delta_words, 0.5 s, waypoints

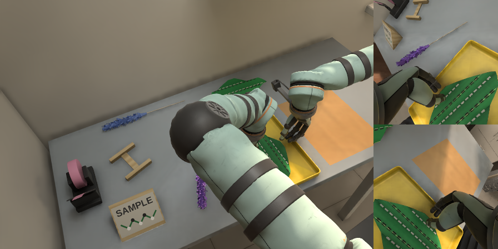R 226 720 520, -48 85 -22, 79 53 31, 14, tips 13 26 105, 18 53 105, 4 53 105. L 123 722 474, 50 85 19, 78 -53 33, 14, tips 13 -26 104, 18 -53 105, 4 -52 105. Base. Camera 1569, -6 77 63, 100 8 0

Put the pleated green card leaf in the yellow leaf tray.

R right 19 up 84 away 8 tipaway 0 open 1t500500500i500500500 L left 19 up 85 near 8 open 1t500500500i500500500m500499500 B500500500
